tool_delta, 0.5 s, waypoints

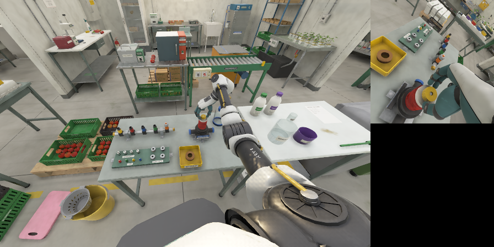R 114 535 578, 0 100 -1, -99 0 -13, 37, tips 15 21 124, 24 73 125, 7 73 126, -10 40 66, -22 40 59. Base. Head -22 46. Camera 685, 0 72 69, 100 0 0

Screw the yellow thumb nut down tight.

R500500500500499505488t500502500i500490500m500491500r500500500l500500500 B500500500 E502500
